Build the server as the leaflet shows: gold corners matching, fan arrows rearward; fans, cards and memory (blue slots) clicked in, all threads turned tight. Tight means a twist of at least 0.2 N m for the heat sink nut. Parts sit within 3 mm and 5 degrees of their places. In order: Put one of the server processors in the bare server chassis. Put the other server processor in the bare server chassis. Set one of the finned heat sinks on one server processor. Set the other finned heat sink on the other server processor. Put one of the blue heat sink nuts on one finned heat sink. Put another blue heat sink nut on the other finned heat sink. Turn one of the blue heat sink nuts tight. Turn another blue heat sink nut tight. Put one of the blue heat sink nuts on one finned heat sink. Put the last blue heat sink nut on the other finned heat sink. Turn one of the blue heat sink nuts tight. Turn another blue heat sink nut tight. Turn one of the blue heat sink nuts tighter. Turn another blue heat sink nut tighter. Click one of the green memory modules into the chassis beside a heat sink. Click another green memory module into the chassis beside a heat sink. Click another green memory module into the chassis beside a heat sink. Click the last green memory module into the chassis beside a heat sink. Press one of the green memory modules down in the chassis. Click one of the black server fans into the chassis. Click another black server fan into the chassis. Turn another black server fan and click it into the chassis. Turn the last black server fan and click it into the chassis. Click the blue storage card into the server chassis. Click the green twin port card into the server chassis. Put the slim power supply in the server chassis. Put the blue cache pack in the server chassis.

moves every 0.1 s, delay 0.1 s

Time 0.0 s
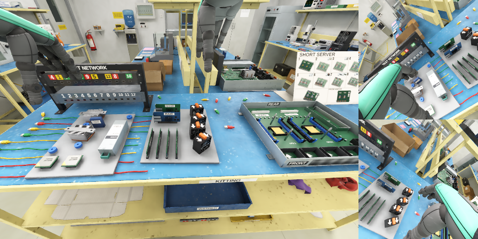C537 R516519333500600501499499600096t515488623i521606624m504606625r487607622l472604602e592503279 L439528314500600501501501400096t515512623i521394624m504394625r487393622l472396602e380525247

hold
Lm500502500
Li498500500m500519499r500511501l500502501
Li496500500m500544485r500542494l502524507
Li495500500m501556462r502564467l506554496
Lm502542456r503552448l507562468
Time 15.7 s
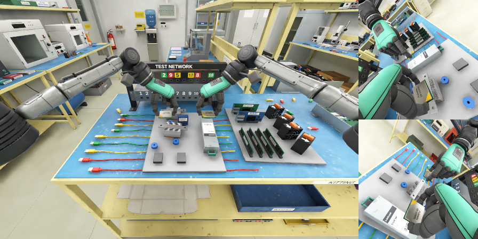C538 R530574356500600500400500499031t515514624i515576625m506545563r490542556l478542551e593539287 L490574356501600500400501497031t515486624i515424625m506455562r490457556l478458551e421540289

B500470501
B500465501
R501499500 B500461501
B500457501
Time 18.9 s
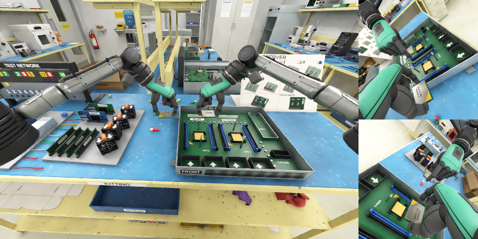C537 R530574356499600500400499499031t514515624i515576625m506545563r490543556l478542551e593539287 L490574356501600500400501497031t515486624i515424625m506455562r490457556l478458551e420540289

B500461501
B500465501
B500470501
B500475501
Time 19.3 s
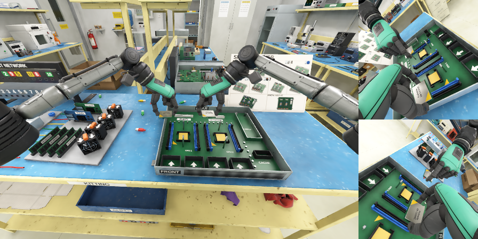C537 R530574356499600500400499499031t514515624i515576625m506545563r490543556l478542551e592539287 L489574356501600500400501497031t515486624i515424625m506455562r490457556l478458551e420540289

B500479501
B500483500
B500488500
B500494500
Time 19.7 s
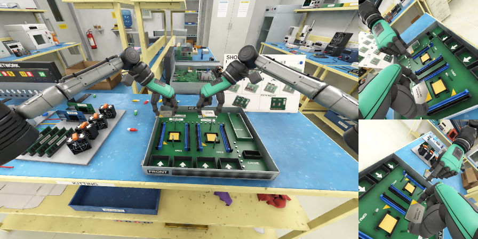C538 R530574356499600500400499499031t514515624i515576625m506545563r490543556l478542551e593539287 L490574356501600500400501497031t515486624i515424625m506455562r490457556l478458551e420540289

hold
hold
hold
hold
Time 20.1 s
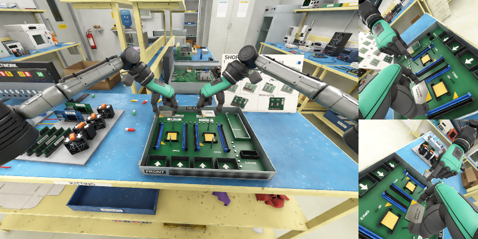C538 R530574356499600500400499499031t514515624i515576625m506545563r490543556l478542551e593539287 L490574356501600500400501497031t515486624i515424625m506455562r490457556l478458551e420540289

hold
hold
hold
hold
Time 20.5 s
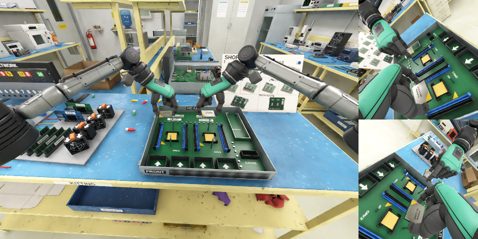C538 R530574356499600500400499499031t514515624i515576625m506545563r490543556l478542551e593539287 L490574356501600500400501497031t515486624i515424625m506455562r490457556l478458551e420540289

R508509492499501500500 L509509494500502500500
R516520485498501499500 L518520489500503500500
R517532485498501499500 L518532489500503500500
R511537489499501500500 L512537493501502500500
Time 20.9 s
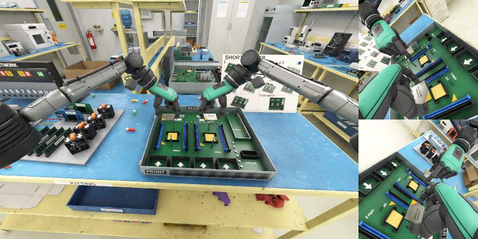C538 R533578353500600498400500500031t514515624i515576625m506545563r490543556l478542551e597541285 L493578354501600500400501499031t515486624i515424625m506455562r490457556l478458551e421542289

R504534494 L505533497
R500524498 L501524499
R499511500 L499511499
R500503499 L499504499
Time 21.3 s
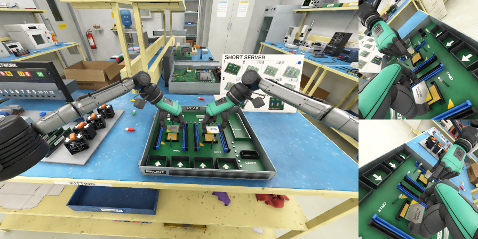C538 R536591351500600498400500501031t514515624i515576625m506545563r490543556l478542551e600547282 L496591352501600501400501501031t515486624i515424625m506455562r490457556l478458551e422549289

hold
hold
R499505500500501500500 L500503498500501500500
R497509499499502500500e500500500 L499506496
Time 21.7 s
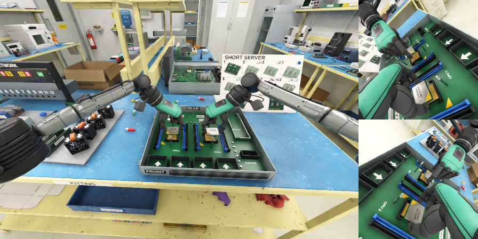C537 R536592351500600498400500501031t514515624i515576625m506545563r490543556l478542551e600547282 L496592352501600501400501501031t515486624i515424625m506455562r490457556l478458551e421549289

R496511498499502500500 L499508495501501500500
R497508499500502500500 L499507495e495500498
R498506499
hold
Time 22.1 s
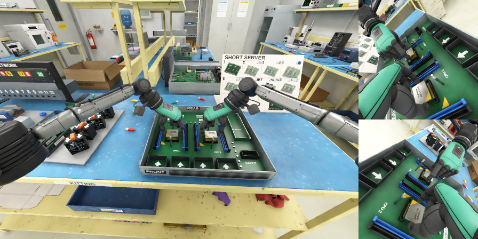C537 R534597350500600497400500503031t514515624i515576625m506545563r490543556l478542551e600548282 L496596350501600502400501502031t515486624i515424625m506455562r490457556l478458551e420550288

hold
hold
R501502499500501501500 L499503499499502500500
R501505499500502501500 L499506499498503500500
R501507499500502501500 L500507499498503500500
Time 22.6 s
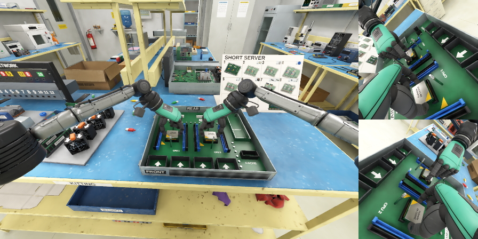C537 R534597350499600497400499504031t514515624i515576625m506545563r490543556l478542551e600549281 L496596350501600501400501503031t515486624i515424625m506455562r490457556l478458551e420550288

R500506500 L500505500
L500503500
hold
hold
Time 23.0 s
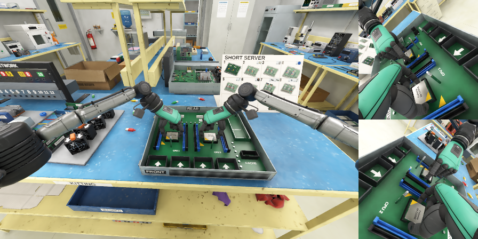C537 R534600350498600497400498506031t514515624i515576625m506545563r490543556l478542551e601550281 L495599350502600500400502506031t515486624i515424625m506455562r490457556l478458551e421552288

hold
Rt502512499i502489499 Lt502489499i501511498
Rt501504500i501496500 Lt500496500i500504500
Rt500499500i500501500 Lt500501500i500499500
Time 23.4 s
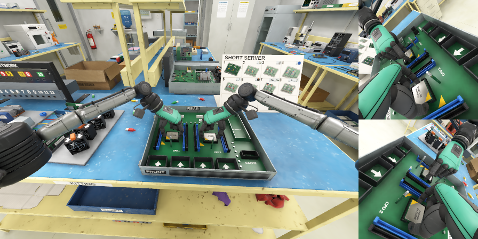C537 R534600350498600497400499506031t514515624i515577625m506545563r490543556l478542551e601550281 L496599350501600500400501506031t515486624i515424625m506455562r490457556l478458551e421552288

R500500499 Lt500501500i500499500
Rt500498500i500501500 Lt500502500i500498500
Rt500498500i500502500 Lt500502500i500498500
Rt500496500i500503500 Lt500503500i500497500
Rt500497500 Lt500502500i500496500m500500501r500501501l500500501
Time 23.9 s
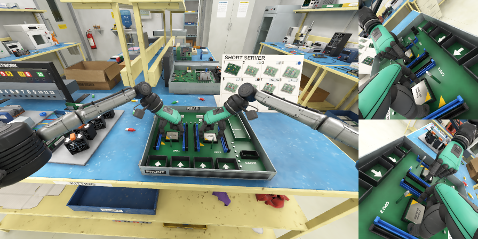C537 R534600350498600497400499506035t514512625i515580625m506545563r490543556l478542551e601550281 L496599350501600500400501506036t515489624i515421625m506455562r490457556l478458551e421552288

Rt500499500i500502500m500499504r500498503l500499503 Lt500499500m500501505r500502503l500502504
Rt501501500m500499507r500497504 Lm500501506r500502506l500501503
Rm500498508r500498507l501498506 Lm500500506r500502506l501501504
Rm500500506l500499503 Lm500500506r500501503
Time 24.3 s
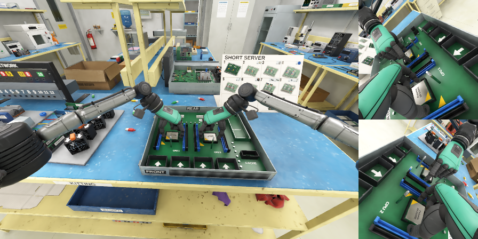C537 R534600350498600497400499506037t514511624i515582625m506544568r490541559l478541553e601550281 L496599350501600500400501506037t515489624i515418625m506456567r490459560l478459554e421552288

R500498500m500500504r500500504l500500503 L500498500m500501505r500500502l501502504
R500490500r500500502l500500502 L500490500m500501504r500500502
R500478500m500500502r500500502 L500478499l501501503
R502462498500501500500r500500502 L500465497501505500500r500500502l500500502
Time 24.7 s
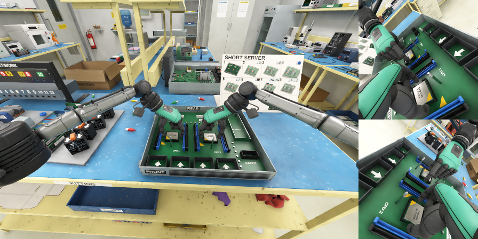C537 R534597350498600497400498506037t515511624i515582625m506543573r490540564l478540557e601549281 L495596350501600500400501506036t515489624i515418625m506456573r490460564l479461558e421551288

R506453494500503500500l501500501 L499457494503512500500m500500501r500500502
R520456484501510499500e527481480 L498463490505522499500l500500501e504484504
R534468472501518499500e542483462 L498475487506529498500e506488504
R544481463500523499500l500499501e548488448 L498486486506532498500
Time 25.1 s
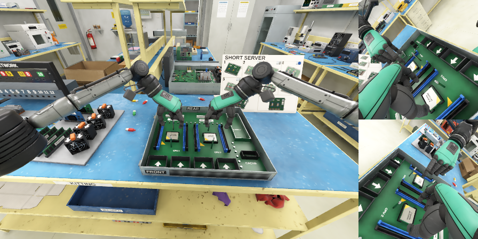C537 R540580346499600498401499515037t515511624i515582625m506543574r490540566l479540558e606543278 L495582347503600505404501528036t515489624i515418625m506456574r490460566l478461560e422545289

R547489459500524499500e545491439 L498490485506533497500
R547493459500525499500 L496493485505533497500
R544493461500524499500 L495494486505533496500
R537495467500520499500 L496495487504533495500
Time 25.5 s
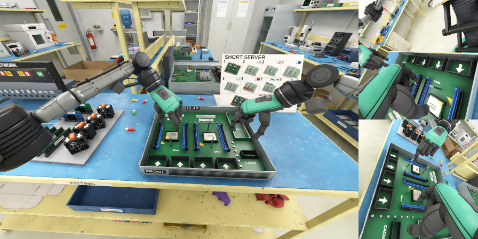C538 R559575330499600500413499549037t515511624i515582625m506543574r490540566l479539559e625538253 L494577341511599511427501569036t515489624i515418625m506456574r490460566l479461560e424543291

R528496475500515499500 L496497487503533494500
R516498487499508499500 L496497487503533494500e509497503
L496497487503532494500e509494504
L496497489502532494500e508489502
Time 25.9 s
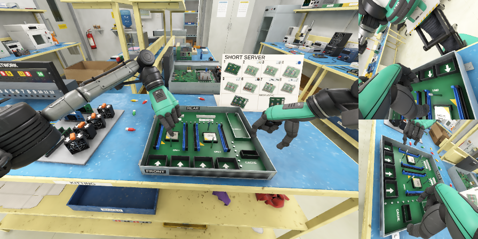C537 R569574321500600500423500564037t515511624i515582625m506543574r490540566l478539559e631536235 L492576336524597508467500594036t515489624i515418625m506456574r490460566l479461560e428543292

R499500500500500500500 L496497489501531494500e508483503
R500500499 L497497490500526495500e507483502
L497497492500519496500e505487502
L499498496500511498500e504493501
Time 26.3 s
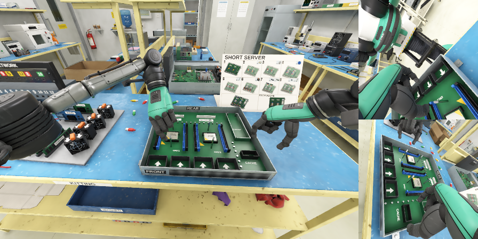C537 R569574321500600500423500564037t515511624i515582625m506543574r490540566l478539559e631536235 L491575331533594498507500600036t515489624i515418625m506456574r490460566l479461560e431538293

L499500499e502497501
hold
hold
hold
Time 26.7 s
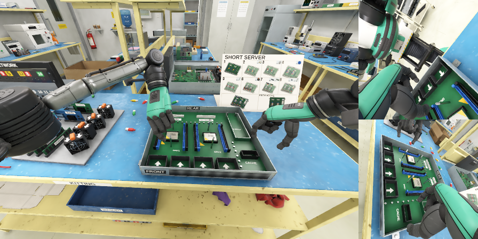C538 R569574321500600500423500564037t515511624i515582625m506543574r490540566l478539559e631536235 L491574330534594496513500599036t515489624i515418625m506456574r490460566l479461560e432536293

hold
Lt500501500i500499500m500500501
Lt500506501i502493501m499499512
Lt500514501i505484501m499488533
Lt500519499i506481499m499459547
Lt500517498i507484498m501445537
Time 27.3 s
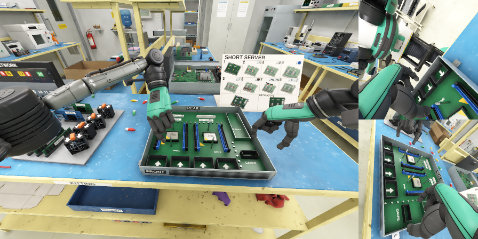C538 R569574321500600500423500564037t515511624i515582625m506543574r490540566l478539559e631536235 L491574331534594496513500599047t515495625i517410627m505456588r490460566l479461560e432536293

Lm501452518
Lm501471503
hold
hold
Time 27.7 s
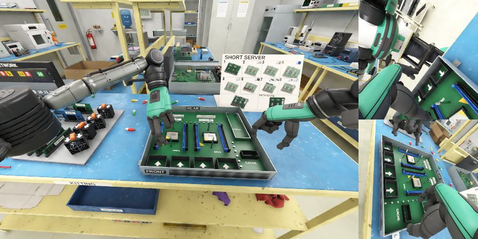C538 R569574321500600500423500564037t515511624i515582625m506543574r490540566l478539559e631536235 L491574331534594496513500599096t515511623i524394624m506399626r490460566l479461560e432536293

hold
Rt500499500i501503500m500500502
Rt500492501i503510501m499503518
Rt500484500i505518500m498517538
Rt500480499i506520499m499548547
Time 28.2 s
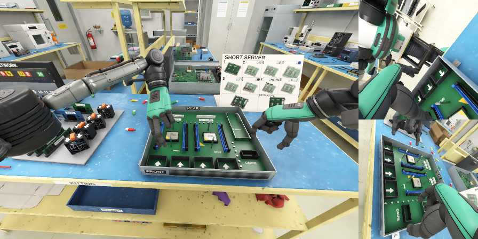C538 R569574321500600500423500564040t515509625i516586626m506543579r490540566l478539559e631536235 L491574331534594496513500599096t515512623i524394624m506394626r490460566l479461560e432536293

Rt500484498i506514498m501552533
Rm502546513
Rm501524501
hold
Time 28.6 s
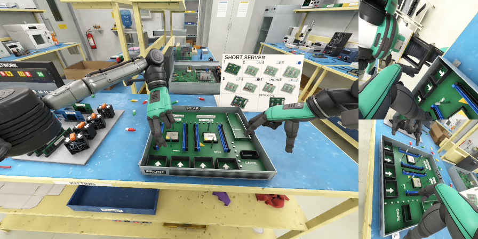C538 R569574321500600500423500564096t515489623i523606624m506595626r490540566l478539559e631536235 L491574331534594496513500599096t515512623i524394624m506394626r490460566l479461560e432536293

hold
hold
B500503500
B501509500
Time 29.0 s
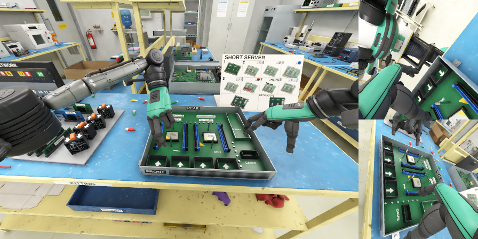C538 R569574321500600500423500564096t515488623i523606624m506606626r490540566l478539559e631536235 L491574331534594496513500599096t515512623i524394624m506394626r490460566l479461560e432536293

B502515499
B503520499
B504525499
B504531499
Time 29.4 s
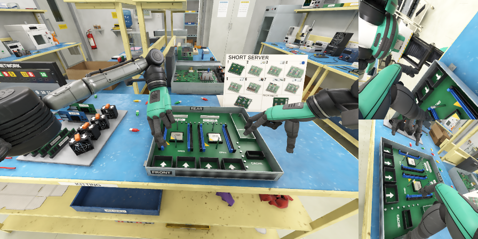C537 R569574321500600500423500564096t515488623i523606624m506606626r490540566l478539559e632536235 L491574331534594496513500599096t515512623i524394624m506394626r490460566l479461560e433536293

B505536499
B505541499
B506545498
L499500500 B506550498
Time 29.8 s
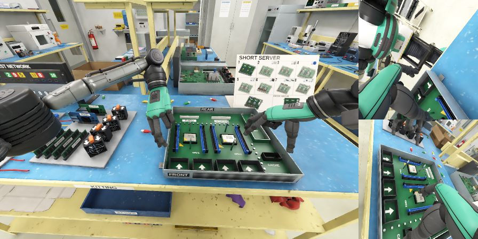C537 R569574321500600500423500564096t515488623i523606624m506606626r490540566l478539559e633536235 L491574331534594496513500599096t515512623i524394624m506394626r490460566l479461560e434536293

B507554498
B508558498
B509561498
B509565498
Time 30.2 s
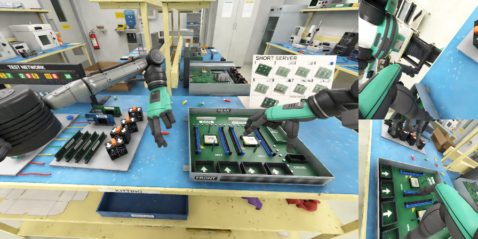C537 R569574321500600500423500564096t515488623i523606624m506606626r490540566l478539559e634536235 L491574331534594496513500599096t515512623i524394624m506394626r490460566l479461560e435536293

B509568498
B509570497
B510572497
B510574497
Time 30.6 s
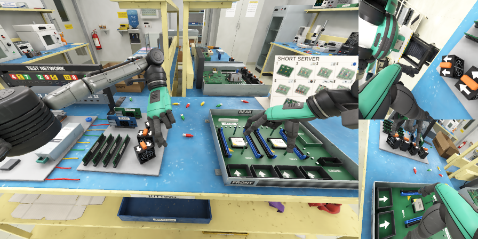C538 R569574321500600500423500564096t515488623i523606624m506606626r490540566l478539559e635536235 L491574330534594496513500599096t515512623i524394624m506394626r490460566l479461560e435536293

B510576497
B510577497
B510577498
B510577498
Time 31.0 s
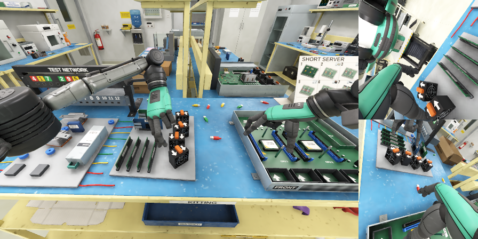C538 R569574321500600500423500564096t515488623i523606624m506606626r490540566l478539559e635536235 L491574330534594496513500599096t515512623i524394624m506394626r490460566l479461560e436536292

B511577497
B511577497
B510576497
B510574498
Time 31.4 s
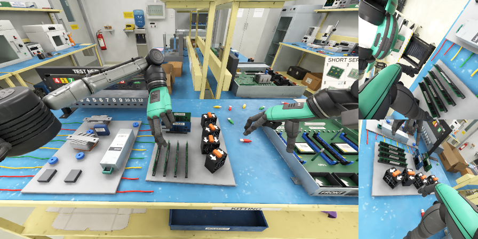C538 R569574321500600500423500564096t515488623i523606624m506606626r490540566l478539559e635536235 L491574330534594496513500599096t515512623i524394624m506394626r490460566l479461560e436536292

B510572497
B509570497
B509567497
B509564498
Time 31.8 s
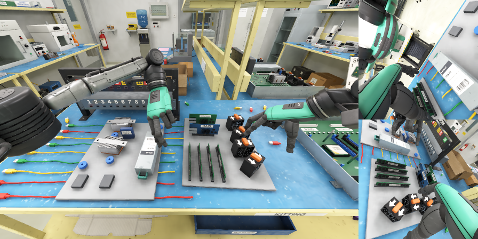C538 R569574321500600500423500564096t515488623i523606624m506606626r490540566l478539559e634536235 L491574330534594496513500599096t515512623i524394624m506394626r490460566l479461560e435536292

B508561498
B507557498
B507553498
B507549499
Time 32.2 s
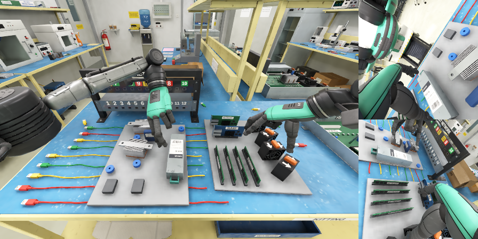C538 R570574321500600500423500564096t515488623i523606624m506606626r490540566l478539559e634536235 L491574330534594496513500599096t515512623i524394624m506394626r490460566l479461560e435536293

B506545499
B505540499
B505535498
B504529499
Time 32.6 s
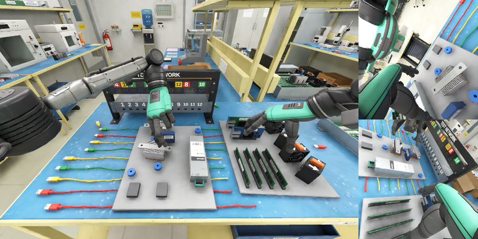C538 R570574321500600500423500564096t515488623i523606624m506606626r490540566l478539559e633536235 L491574330534594496513500599096t515512623i524394624m506394626r490460566l479461560e434536293

B503524499
B502519499
B502514499
B501508500
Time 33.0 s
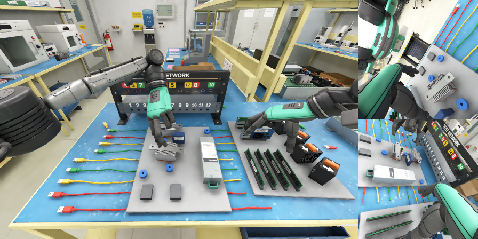C538 R570574321500600500423500564096t515488623i523606624m506606626r490540566l478539559e632536235 L491574330534594496513500599096t515512623i524394624m506394626r490460566l479461560e433536293

hold
hold
hold
hold
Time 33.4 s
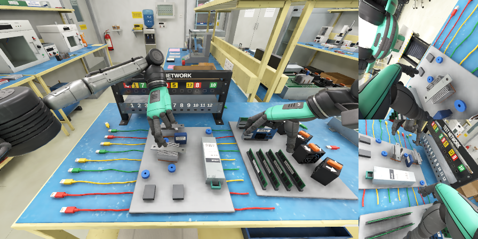C538 R569574321500600500423500564096t515488623i523606624m506606626r490540566l478539559e631536235 L491574330534594496513500599096t515512623i524394624m506394626r490460566l479461560e431536293

hold
hold
L500511498t500493501i500506501m500503499
L500523497t500487501i500512501m500509499
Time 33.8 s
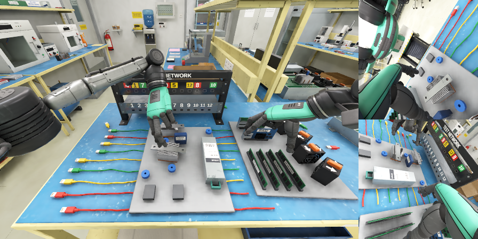C538 R569574321500600500423500564096t515488623i523606624m506606626r490540566l478539559e631536235 L491575330534594496513500599096t515512623i524394624m506394626r490460566l479461560e432536293

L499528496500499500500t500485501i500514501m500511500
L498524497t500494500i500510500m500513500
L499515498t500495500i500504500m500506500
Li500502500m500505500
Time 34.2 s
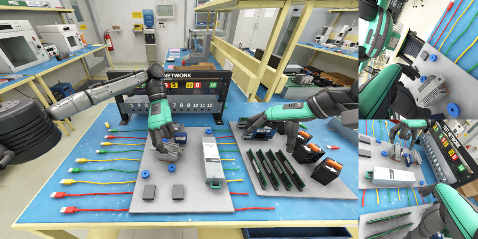C538 R569574321500600500423500564096t515488623i523606624m506606626r490540566l478539559e631536235 L491585329534594496512500599074t515498624i524410626m506407625r490460566l479461560e430541292

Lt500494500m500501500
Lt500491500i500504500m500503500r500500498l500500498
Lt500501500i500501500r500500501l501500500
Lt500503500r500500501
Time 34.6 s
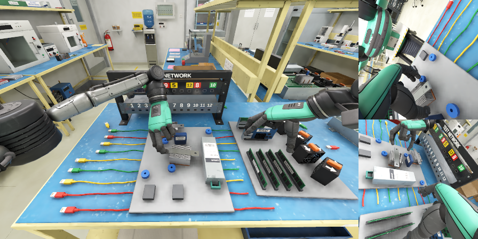C538 R569574321500600500423500564096t515488623i523606624m506606626r490540566l478539559e631536235 L491586329534594496512500599064t515491624i524412626m506410625r490460565l478461559e430542292

L500499499r500500501l500500501
L504493498
L510487495
L521488491500501500500e509493502
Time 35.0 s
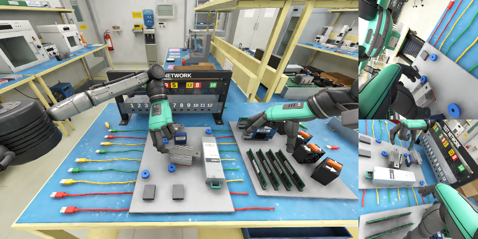C538 R569574321500600500423500564096t515488623i523606624m506606626r490540566l478539559e631536235 L492584329534594496512500599068t515495624i524412626m506411625r490460566l478461560e430541292

L530495486500502500500e514496503
L529502487e514501503
L521508490e510504502
L511507495
